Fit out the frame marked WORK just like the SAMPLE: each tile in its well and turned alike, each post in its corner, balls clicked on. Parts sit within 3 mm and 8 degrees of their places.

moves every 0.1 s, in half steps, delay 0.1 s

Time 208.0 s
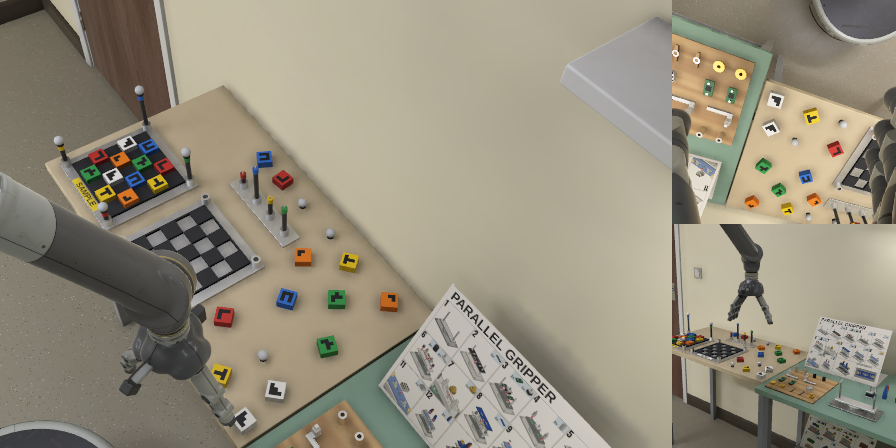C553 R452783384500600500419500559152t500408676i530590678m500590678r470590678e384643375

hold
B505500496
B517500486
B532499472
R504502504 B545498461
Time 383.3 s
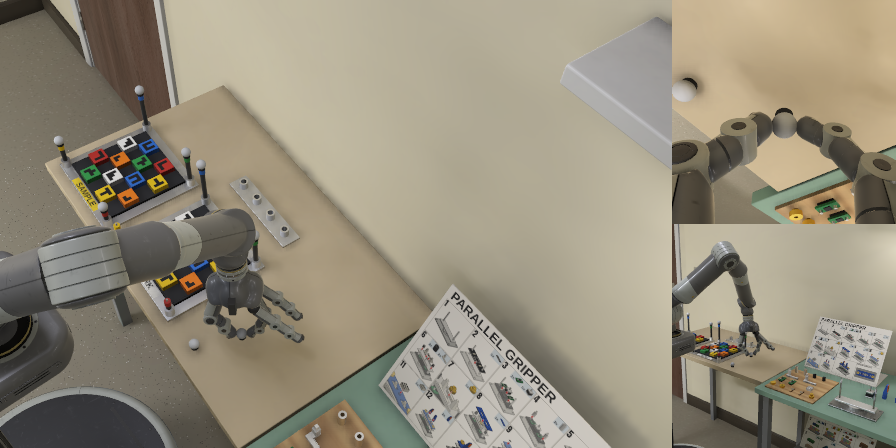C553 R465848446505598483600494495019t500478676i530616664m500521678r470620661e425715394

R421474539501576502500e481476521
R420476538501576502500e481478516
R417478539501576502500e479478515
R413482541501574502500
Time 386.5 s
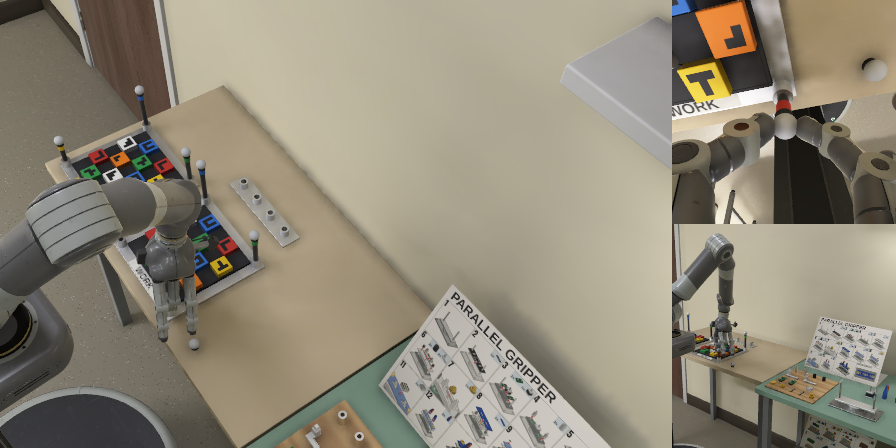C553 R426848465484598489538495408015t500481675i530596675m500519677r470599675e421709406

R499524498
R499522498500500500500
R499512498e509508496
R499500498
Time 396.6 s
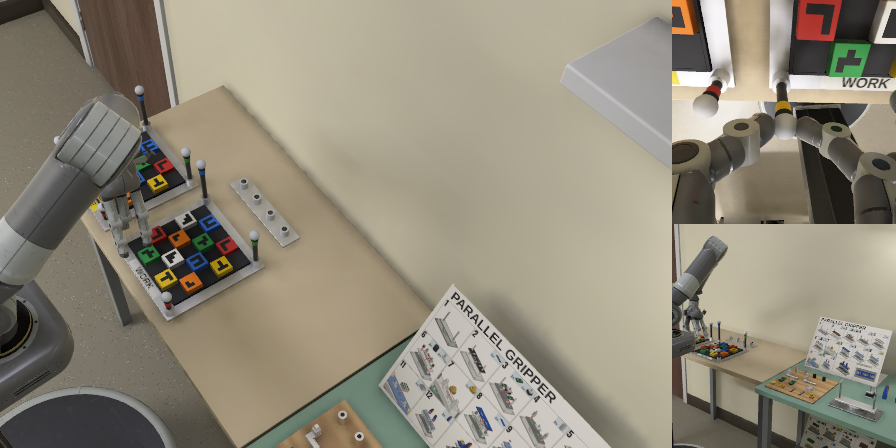C553 R393841510489598485560495420015t500481675i530594677m500519677r470605672e421712445

hold
R498506501t500517493m500473489
R498512501t500506498m500491497r500501500
R500508500t500499500m500501500
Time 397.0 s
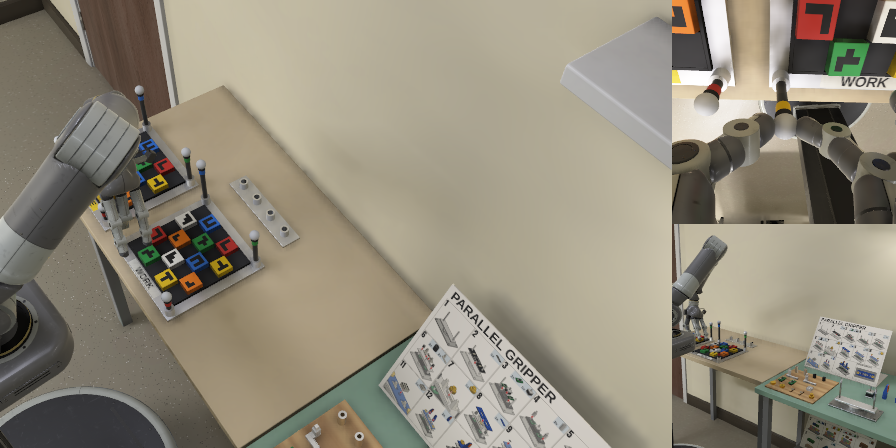C553 R393841510489598485560495420015t500481675i530594677m500519677r470605672e421712445

Rt500498500m500502500
Rt500497500m500502500r500500501
Rt500496500m500503500r500500501
Rt500492500i500515492m500506500r500509494
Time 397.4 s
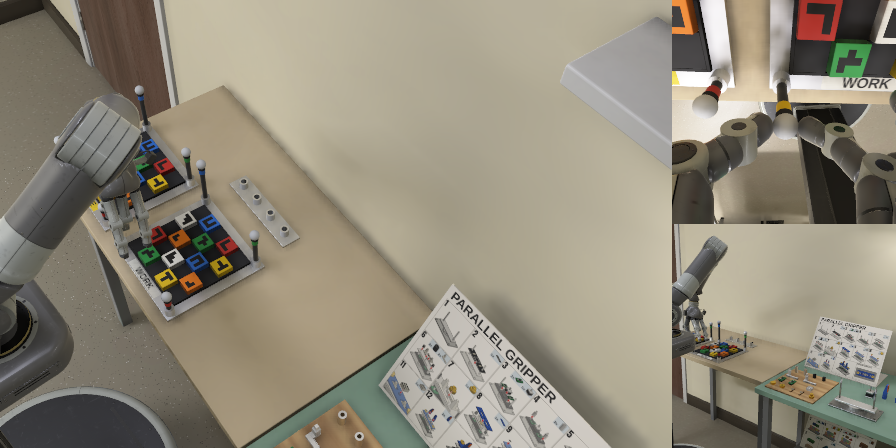C553 R393842510489598485560495420021t500478675i530594677m500522677r470606672e421712446

Ri500522487r500512491
Ri500523486m500503500r500514490
Ri500516489r500510492
R500498500t500499501i500510492r500509493
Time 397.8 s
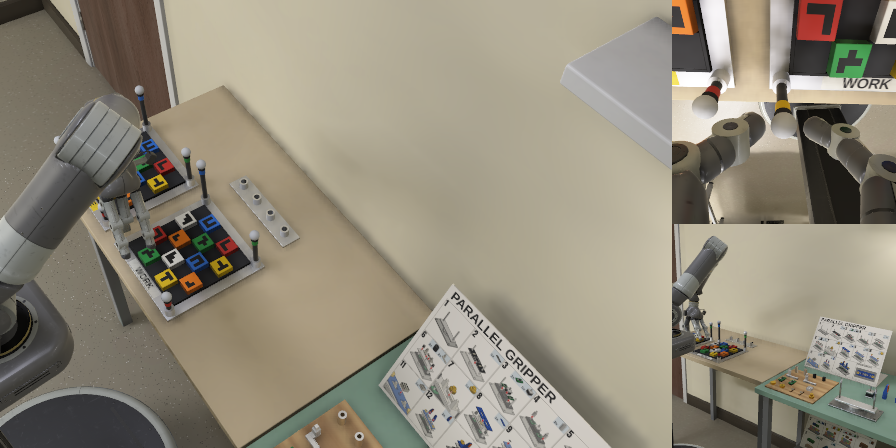C553 R393842510489598485560495420033t500471675i530614666m500527678r470614666e421712446

R500486500r500507493
R500474500t500494501i500503497m500505501e495492485
R502458504502496499500t500486500i500504496m500514501r500505496e489486479
R507444510502492499500t500483500m500517501e482478478
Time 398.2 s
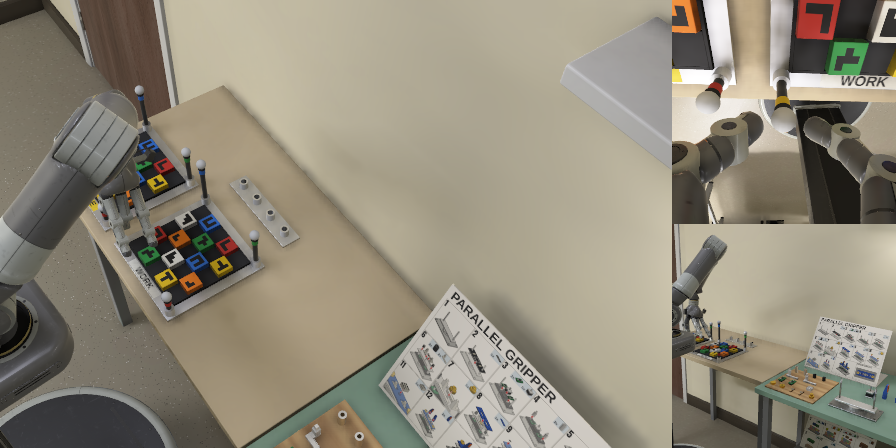C553 R393839510489598486560495420035t500470676i530621660m500528678r470620661e421711444

R521432530504480496500i500505496r500505496e478478487
R536430549507468492500i500503497r500504496e483486497
R545430563509458491500i500503497r500502498e488492504
R547432568511454490500t500498500i500501499e492496506
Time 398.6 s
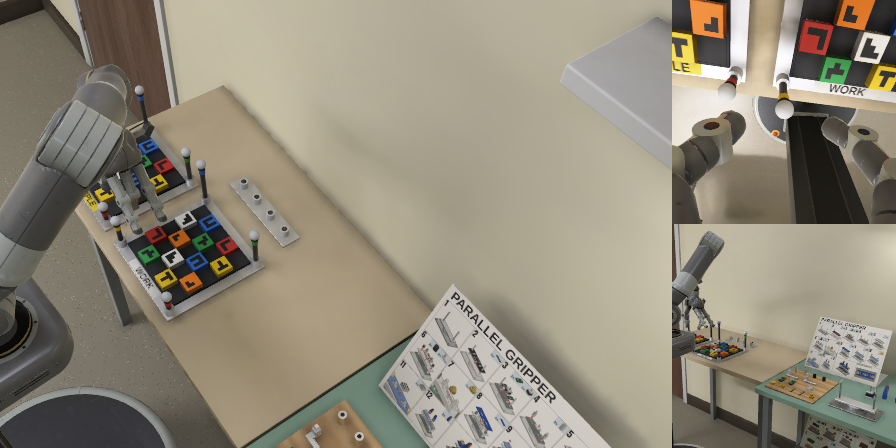C553 R397825516495599488571495430067t500454676i530624658m500544679r470624658e416707440

R548438565511458490500e497500508
R543446559510464493500
R533462544507476496500
R520478526504488498500
